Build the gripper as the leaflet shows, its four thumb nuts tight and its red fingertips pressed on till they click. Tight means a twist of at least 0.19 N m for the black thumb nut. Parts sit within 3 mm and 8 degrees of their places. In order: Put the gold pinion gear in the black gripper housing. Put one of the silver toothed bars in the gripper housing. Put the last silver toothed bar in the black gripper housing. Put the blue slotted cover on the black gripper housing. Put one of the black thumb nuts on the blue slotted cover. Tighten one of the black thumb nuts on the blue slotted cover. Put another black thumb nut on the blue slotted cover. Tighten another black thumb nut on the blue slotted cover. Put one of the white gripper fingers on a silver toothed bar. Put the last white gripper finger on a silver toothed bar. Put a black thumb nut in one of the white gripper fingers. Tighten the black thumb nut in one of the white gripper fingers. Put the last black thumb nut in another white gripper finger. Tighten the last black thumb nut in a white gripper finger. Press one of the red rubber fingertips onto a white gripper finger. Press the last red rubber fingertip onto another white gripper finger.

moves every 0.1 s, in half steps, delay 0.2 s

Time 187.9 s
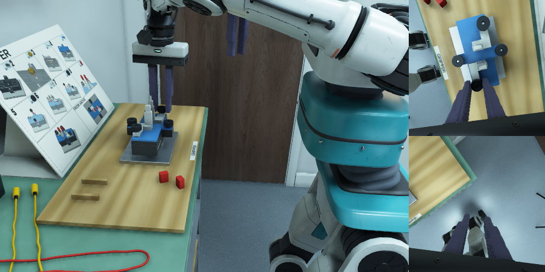C527 R526568521500600500574500567032e575521575 L476594473500600500402500521024e503510405

L500500500500608500500
L498500501500610500500
L498500501500610500500
L500500500500610500500
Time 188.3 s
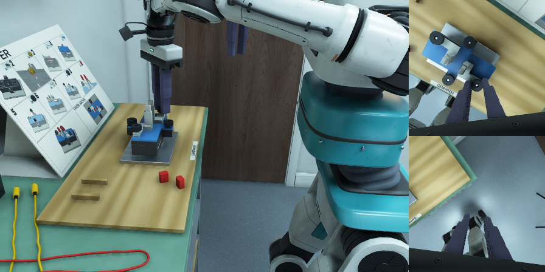C527 R526568521500600500574500567032e575521575 L476594473500600500450500586024e502514403

L500500500500610500500
L500500500500608500500
L498500501500608500500
L498500501500610500500
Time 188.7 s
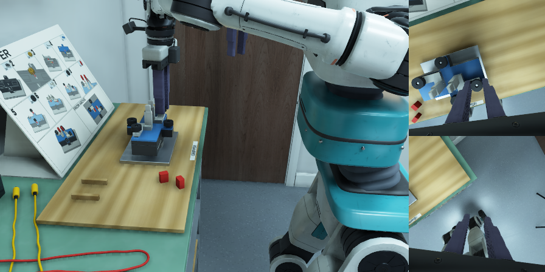C527 R526568521500600500574500567032e575521575 L476594473500600500532500595024e501517403

L498500501500610500500
L500500500498610501500
L500500500500610500500
L500500500500610500500
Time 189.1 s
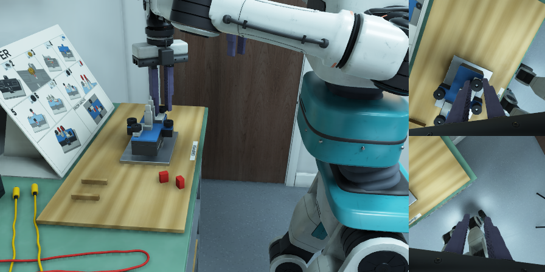C527 R526568521500600500574500567032e575521575 L476594473500600500592500539024e501519402

L500500500500610500500
L500500500500610500500
L500500500500608500500
L500502500500608500500e499500503
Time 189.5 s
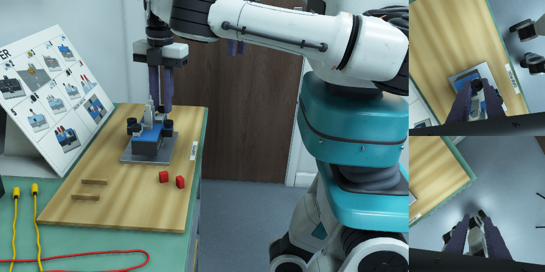C527 R526568521500600500574500567032e575521575 L476594473500600500590500457024e500521402

L500502500498610501500
L500500500500610500500
L500500500499610498500
L500502500499610498500
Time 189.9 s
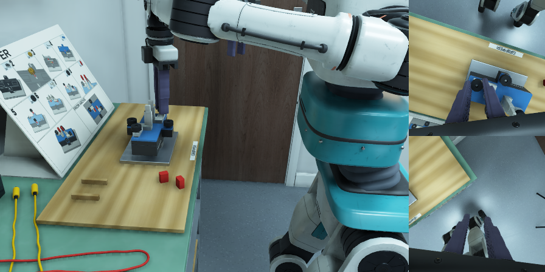C527 R526568521500600500574500567032e575521575 L476594473499600500528500404024e500522402

L501502502500610500500
L500500500500610500500
L500500500500602500510
L500502500500562500507
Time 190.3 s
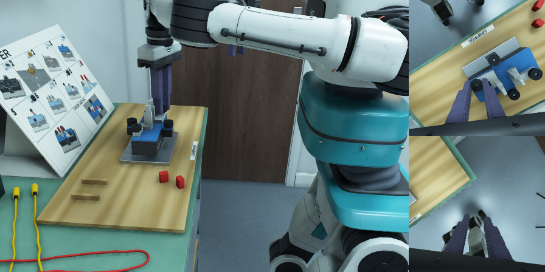C527 R526568521500600500574500567032e575521575 L476594473500600500447500415024e500524402

L500500500500520500500
hold
hold
L500500500
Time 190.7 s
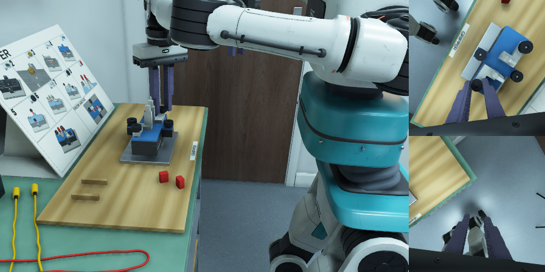C527 R526568521500600500574500567032e575521575 L476594473500600500419500442030e500524402

L500500500500492500500
L500500500500454500500
L500500500500412500500
L500500500501394502500
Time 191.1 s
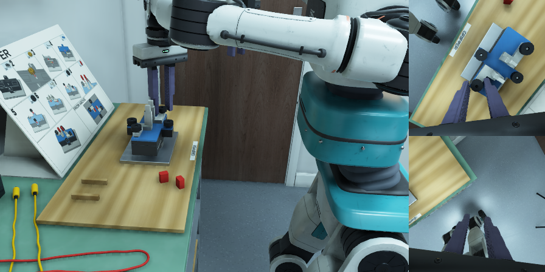C527 R526568521500600500574500567032e575521575 L476594473500600500423500436031e500524402

L500500500501390502500
L500500500502390499500
L500500500502390499500
L500500500500390500500
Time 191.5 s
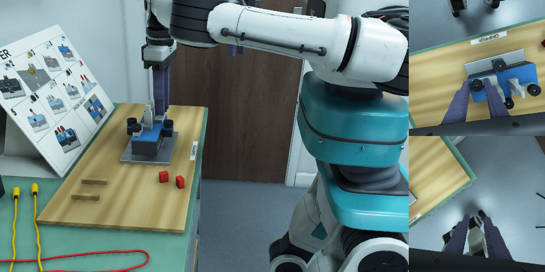C527 R526568521500600500574500567032e575521575 L476594473500600500494500400031e500523402

L500500500500392500500e503486501
L500500500500392500500
L500500500501390502500
L500500500501390502500
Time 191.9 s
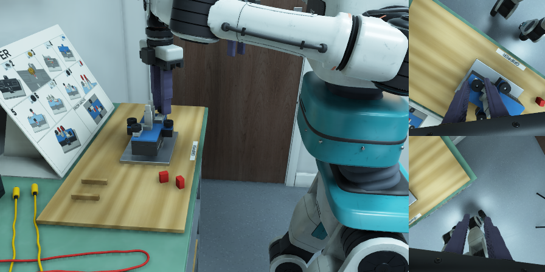C527 R526568521500600500574500567032e575521575 L476594473500600500570500429031e500522402

L500500500500390500500
L500500500502390499500
L500500500501392502500
L500500500500392500500
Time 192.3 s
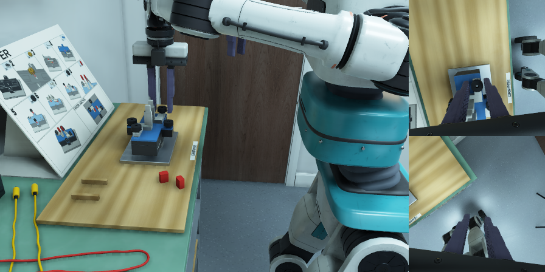C527 R526568521500600500574500567032e575521575 L476594473500600500600500506031e500520402

L501500502500390500500
L500500500500390500500
L500500500501390502500
L500498500501390502500
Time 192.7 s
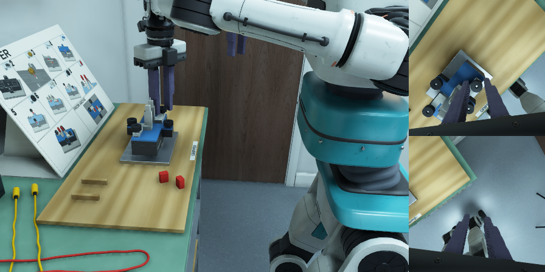C527 R526568521500600500574500567032e575521575 L476594473500600500562500579031e501518403

L500500500500392500500e507480503
L500500500500392500500
L498500501500390500500
L499500498500390500500
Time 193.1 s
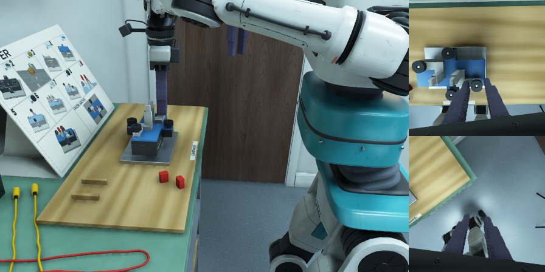C527 R526568521500600500574500567032e575521575 L476594473500600500483500598031e502515403

L500500500500390500500
L500500500500392500500
L500500500501400502469
L500500500501438502500
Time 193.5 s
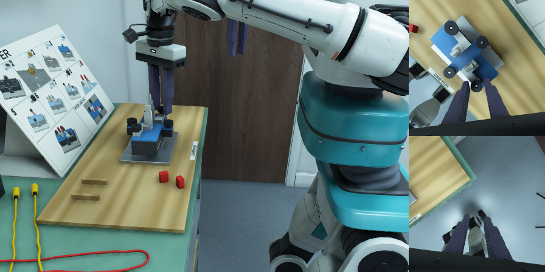C527 R526568521500600500574500567032e575521575 L476595473500600500415500552031e503512404

L500500500500478500500
hold
hold
hold
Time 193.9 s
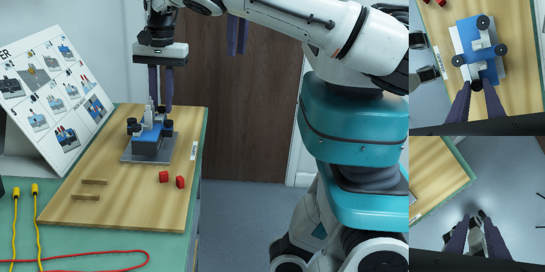C527 R526568521500600500574500567032e575521575 L476594473500600500401500516024e503511405

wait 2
L502500499500548500500
L502500499499594498500
L500500500499608498500
L498500501500608500500
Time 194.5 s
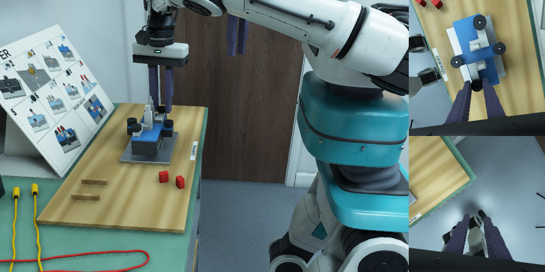C527 R526568521500600500574500567032e575521575 L476594473500600500405500531024e503511404

L498500501500610500500
L500500500500610500500
L500500500500610500500
L500500500500610500500
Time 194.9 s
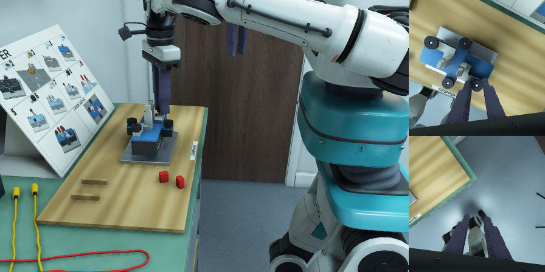C527 R526568521500600500574500567032e575521575 L476594473500600500459500591024e502515403

L498500501498610501500
L498500501498608501500
L498500501500608500500
L499500503500610500500
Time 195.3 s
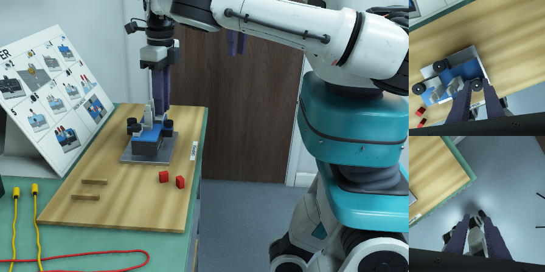C527 R526568521500600500574500567032e575521575 L476594473500600500542500591024e501517402

L500500500498610501500
L501500502498610501500
L500500500500610500500
L500500500499610498500
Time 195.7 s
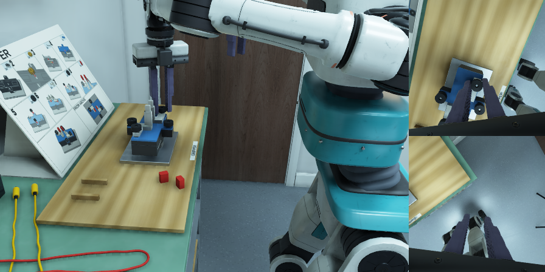C527 R526568521500600500574500567032e575521575 L476594473500600500596500530024e500520402

L500500500500610500500
L500502500500610500500
L500500500500608500500
L500500500498608501500
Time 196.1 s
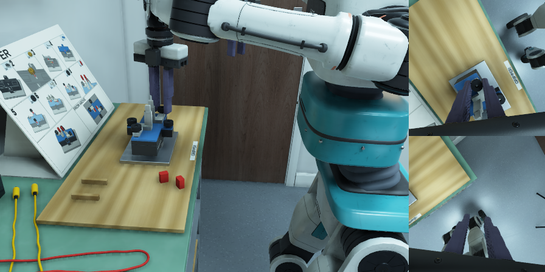C527 R526568521500600500574500567032e575521575 L476594473500600500585500448024e500522401

L500502500498610501500
L500502500499610498500
L500500500499610498500
L500502500500610500500
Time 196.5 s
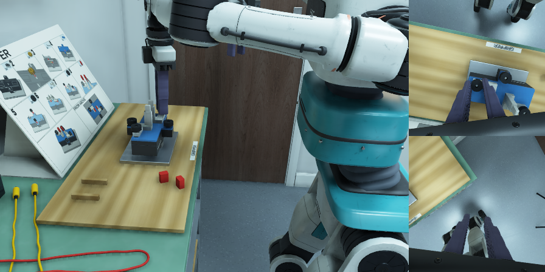C527 R526568521500600500574500567032e575521575 L476595473499600500518500402024e500523401

L500502500500610500500
L500502500500602500510
L500500500500562500507
L500500500500520500500
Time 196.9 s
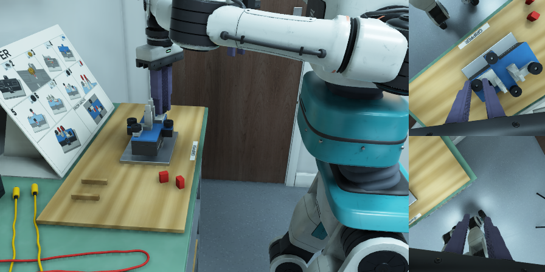C527 R526568521500600500574500567032e575521575 L476595473500600500438500422024e500525402

hold
L500500500500492500500
L500500500500452500500
L500500500501410502500e501488497
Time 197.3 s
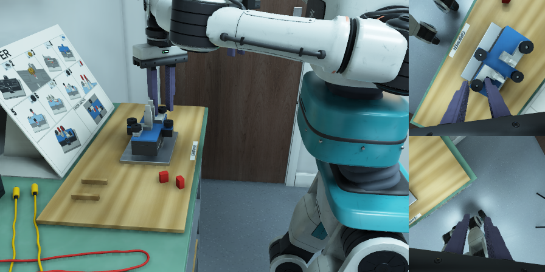C527 R526568521500600500574500567032e575521575 L476595473500600500419500442031e500525402

L500500500501392502500
L500500500502390499500
L500500500502390499500
L499500498500388500500
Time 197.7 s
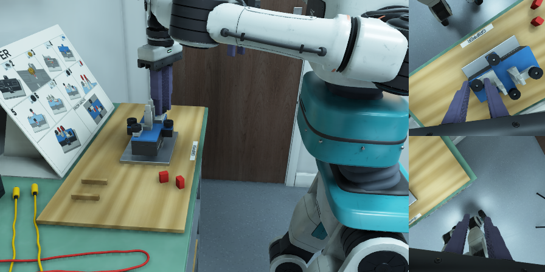C527 R526568521500600500574500567032e575521575 L476595473499600500464500407031e500523402

L500500500500388500500
L501500502500390500500
L500500500500390500500
L500500500501390502500
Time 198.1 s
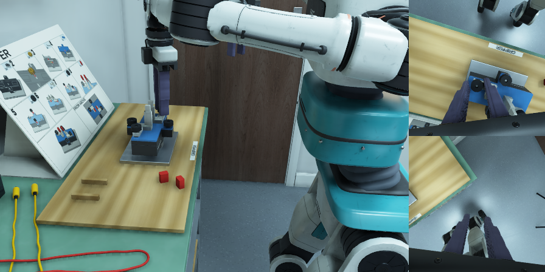C527 R526568521500600500574500567032e575521575 L476595473500600500547500412031e500523402

L500500500501390502500
L500500500502388499500
L500500500502388499500e502484503
L500500500500390500500
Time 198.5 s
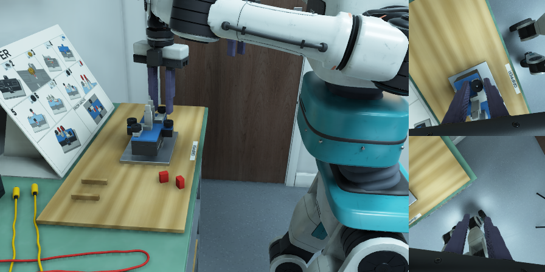C527 R526568521500600500574500567032e575521575 L476595473500600500597500477031e500521402

L500498500500390500500
L500500500500388500500
L498500501501388502500
L501500502501390502500
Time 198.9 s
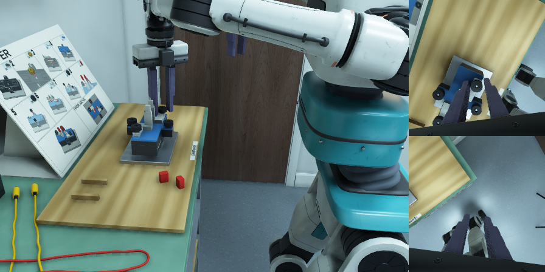C527 R526568521500600500574500567032e575521575 L476595473500600500581500558031e501518402

L500500500500390500500
L500500500500390500500
L500500500500390500500
L499500498500396500469
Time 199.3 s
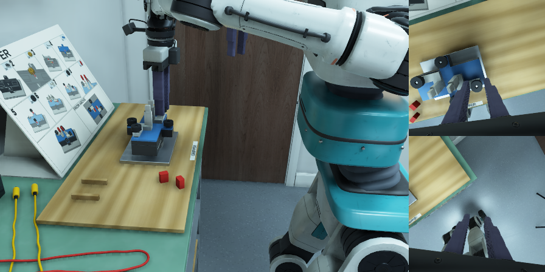C527 R526568521500600500574500567032e575521575 L476595473500600500509500600031e501516403

L500500500500436500500
L500500500500478500500
hold
hold
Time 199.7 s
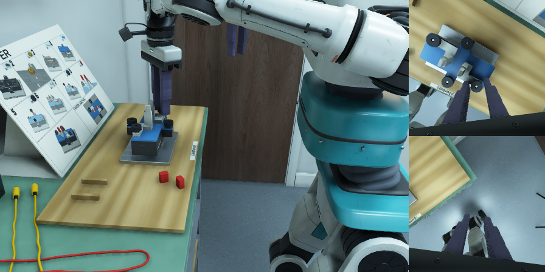C527 R526568521500600500574500567032e575521575 L476595473500600500443500582024e502514403

hold
L500500500500540500500
L500500500500576500500
L500500500500588500500
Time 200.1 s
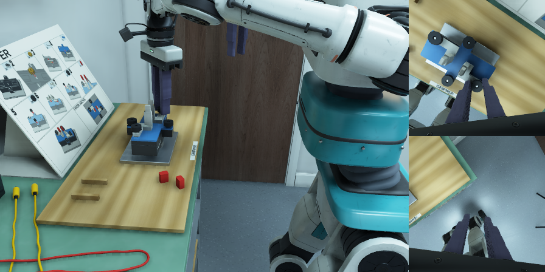C527 R526568521500600500574500567032e575521575 L476595473500600500445500583024e502514403

L500500500500588500500
L500500500500588500500
L500500500500588500500
L500500500500588500500
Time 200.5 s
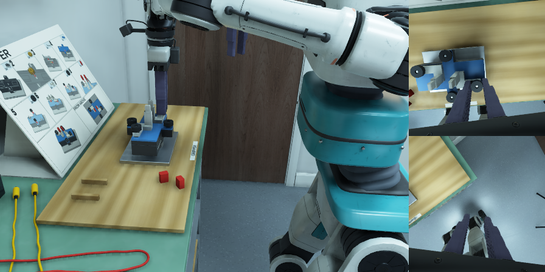C527 R526568521500600500574500567032e575521575 L476595473500600500509500600024e501516403

L500500500500588500500
L500500500500588500500
L500500500498588501500
L500500500498588501500
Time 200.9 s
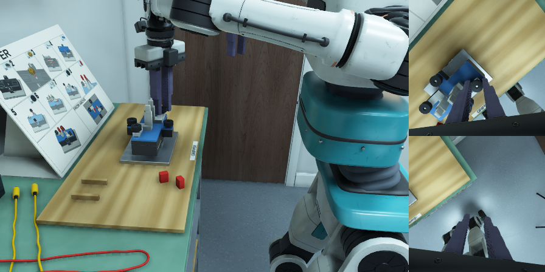C527 R526568521500600500574500567032e575521575 L476595473500600500570500572024e501519402

L500500500500588500500
L500500500499588498500
L500498500499588498500
L500498500500588500500
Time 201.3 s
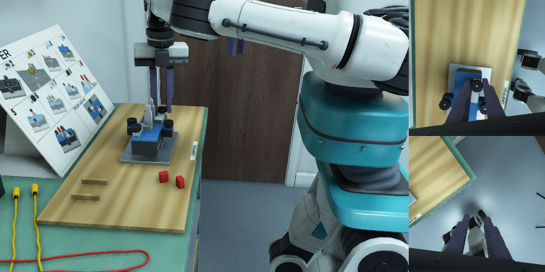C527 R526568521500600500574500567032e575521575 L476595473500600500599500512024e500520402

L499500498500588500500
L500500500498588501500
L500500500498588501500
L500500500500590500500
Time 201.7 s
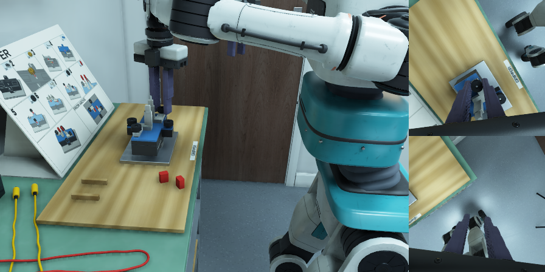C527 R526568521500600500574500567032e575521575 L476595473500600500585500447024e500522401

L500500500500590500500
L498500501500588500500
L498500501500588500500
L500500500500590500500
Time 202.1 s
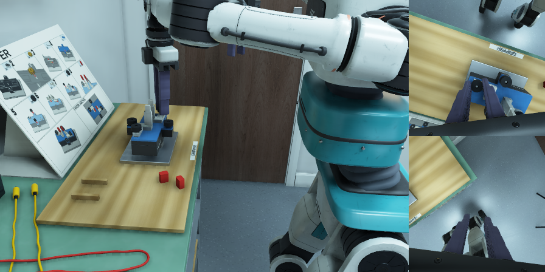C527 R526568521500600500574500567032e575521575 L476595473500600500532500405024e500523401

L500500500500588500500
L500500500498588501500
L500500500498584501500
L500500500500492500500
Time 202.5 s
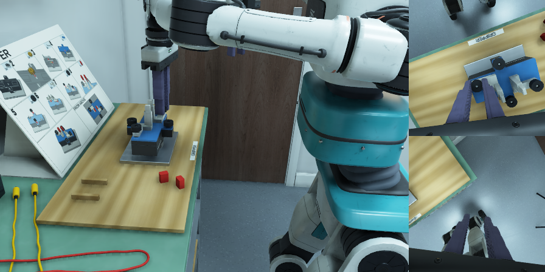C527 R526568521500600500574500567032e575521575 L476595473500600500466500406022e500524401

hold
hold
hold
hold
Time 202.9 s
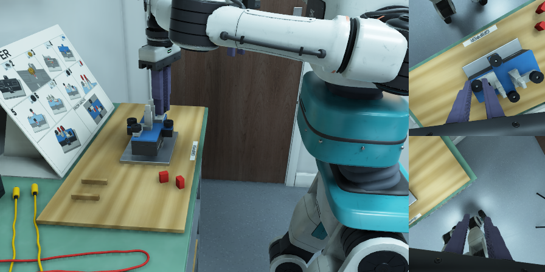C527 R526568521500600500574500567032e575521575 L476595473500600500461500408022e500525401

L500498500499514498500
L502498499501526497500
L500498500500520500500
hold
hold
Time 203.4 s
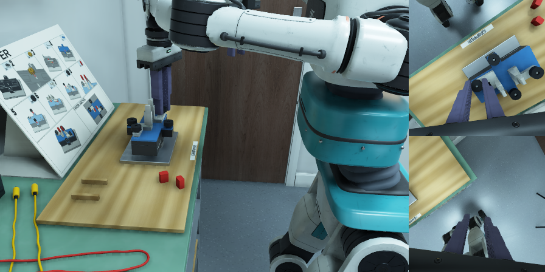C527 R526568521500600500574500567032e575521575 L476595473501600500451501413022e500525401

hold
hold
L500496500
hold
hold
L500496500500502500510
L500496500500502500509
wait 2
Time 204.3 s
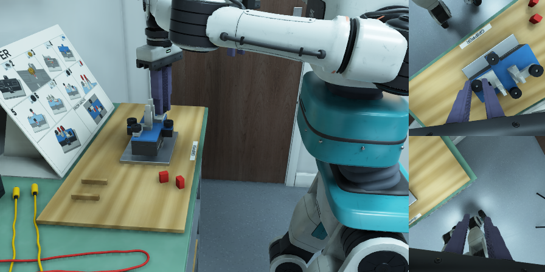C527 R526568521500600500574500567032e575521575 L476595473501600500450501413022e500525401

hold
hold
hold
hold
hold
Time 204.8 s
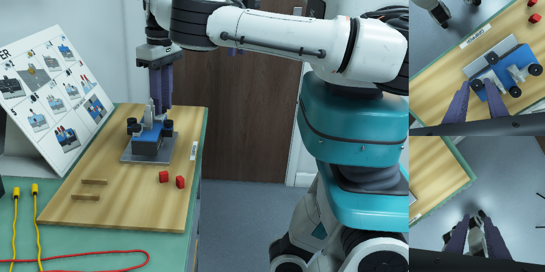C527 R526568521500600500574500567032e575521575 L476594473501600500449500414031e500525401

hold
L500502500
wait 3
L500474500
L501444497500498500503
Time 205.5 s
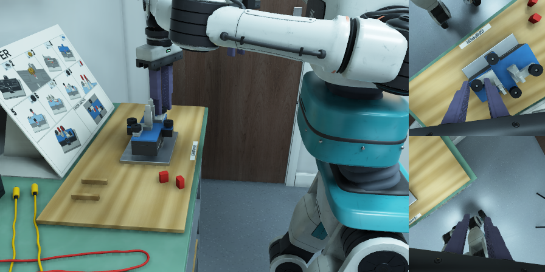C527 R526568521500600500574500567032e575521575 L476594473501600500449500414031e500525402

L501426487500482500500
L504426473500464500500
L506452451500448500500
L507484431500432500500
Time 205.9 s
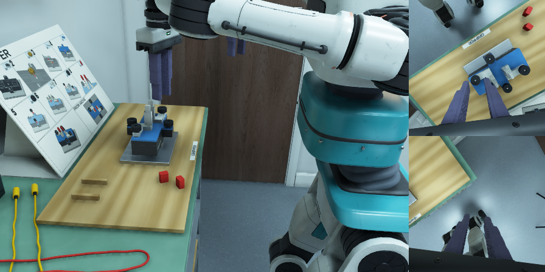C527 R526568522500600500574500567032e575521575 L476582471500600500458500409031e500519400

L510502417499414498500
L510508410499400498500
L510514410499396498500e502490408
L511520414501396497500e506494415
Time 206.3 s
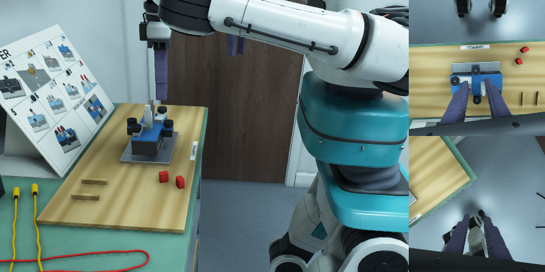C527 R526568521500600500574500567032e575521575 L478578455500600500514500401034e498515385

L511528419501394497500e510502420
L511536421499394498500e512506427
L510548427499396498500e514512434
L508562435499398498500e513516444
